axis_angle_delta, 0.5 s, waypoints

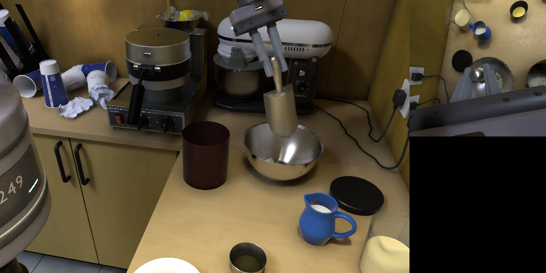R 591 341 1113, 44 -32 -84, -86 -41 -30, 21. Camera 585 -388 1392, -17 82 -54, 98 21 1

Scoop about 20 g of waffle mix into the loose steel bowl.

position: -3.8 2.9 -3.5; rotation: -0.59 -0.71 0.38 20.8; gripper: 1.3
